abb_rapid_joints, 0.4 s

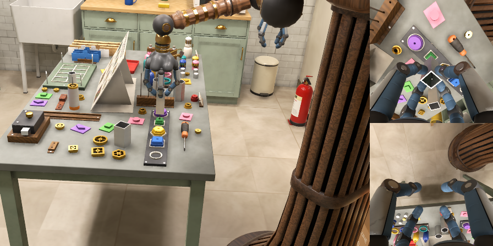R joints 68 80 -88 129 83 -98 -30, 525 -302 307, 0 0 -100, 0 100 0, 69, tips 0 -45 179, 44 0 179, 0 44 179, -44 0 179. L joints -47 85 109 117 -76 -76 -21, 573 306 167, 0 0 -100, -62 -78 1, 29, tips 0 24 178, 25 0 178, 0 -24 178, -24 0 178. Torso joints 522. Base. Camera -679 1238 872, 67 -57 -48, -62 -78 6
T_ROB_R: MoveAbsJ [68.3,79.7,-88.2,129.3,82.9,-97.8,-29.7], vmax, fine, tool0;
T_ROB_R: g_MoveTo 69.2;
T_ROB_R: Set_thumb [0.0,-44.5,179.2];
T_ROB_R: Set_index [44.4,0.0,178.8];
T_ROB_R: Set_middle [0.0,44.3,178.7];
T_ROB_R: Set_ring [-44.3,0.0,178.8];
T_ROB_L: MoveAbsJ [-47.1,84.6,109.2,116.9,-76.1,-75.8,-20.9], vmax, fine, tool0;
T_ROB_L: g_MoveTo 29.2;
T_ROB_L: Set_thumb [0.0,24.4,177.9];
T_ROB_L: Set_index [24.7,-0.1,178.2];
T_ROB_L: Set_middle [0.2,-24.4,178.1];
T_ROB_L: Set_ring [-24.2,0.4,177.5];
Set_torso [522.5];
Set_base [0.0,0.0,0.0];

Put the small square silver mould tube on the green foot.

T_ROB_R: g_MoveTo 69.0;
T_ROB_R: Set_thumb [0.0,-44.5,179.3];
T_ROB_R: Set_index [44.5,0.0,179.1];
T_ROB_R: Set_middle [0.0,45.0,179.0];
T_ROB_R: Set_ring [-45.0,0.0,179.1];
T_ROB_L: MoveAbsJ [-47.0,82.5,110.9,115.5,-73.6,-74.5,-20.9], vmax, fine, tool0;
T_ROB_L: g_MoveTo 14.2;
T_ROB_L: Set_thumb [0.0,12.2,171.6];
T_ROB_L: Set_index [6.4,0.3,168.8];
T_ROB_L: Set_middle [1.0,-6.1,168.7];
T_ROB_L: Set_ring [-8.2,1.2,169.5];
